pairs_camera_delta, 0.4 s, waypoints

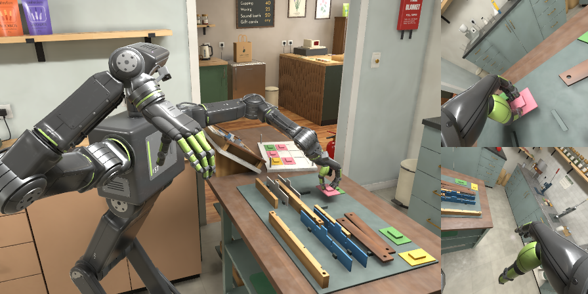R -74 37 713, 3 93 37, 91 13 -39, 96, tips 15 -12 123, 21 106 124, 4 106 125, -13 107 122, -28 104 102. L 411 148 1316, 3 93 36, -96 13 -26, 21, tips 15 -28 124, 24 -64 125, 6 -64 125, -10 -43 57, -22 -42 51. Base. Camera 687, -3 -93 -36

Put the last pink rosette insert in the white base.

R: position x=+0 y=+0 z=+0 | L: position x=-1 y=-23 z=+3 rotation rx=+0.1 ry=+0.3 rz=+0.1 grip=-15 thumb thumb_x=+1 thumb_y=-12 thumb_z=-3 index index_x=-1 index_y=+7 index_z=-2 middle middle_x=+0 middle_y=+6 middle_z=-2 ring ring_x=+0 ring_y=+0 ring_z=-1 little little_x=+0 little_y=+0 little_z=-1 | base forward=+0 left=+0 turn_left=+0.0
